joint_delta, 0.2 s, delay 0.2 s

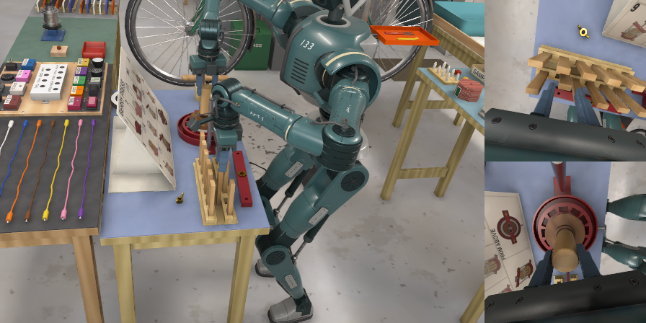R joints 113 33 -110 117 -76 76 -20, 378 -101 161, 0 -1 -100, -99 -15 1, 39. L joints 91 67 -88 119 92 -92 52, 391 283 151, 0 0 -100, 0 -100 0, 34. Torso joints 389. Base. Camera 598 1235 872, -22 -78 -59, -98 20 9

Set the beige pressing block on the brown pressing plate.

R486494490501479490504490 B500500500
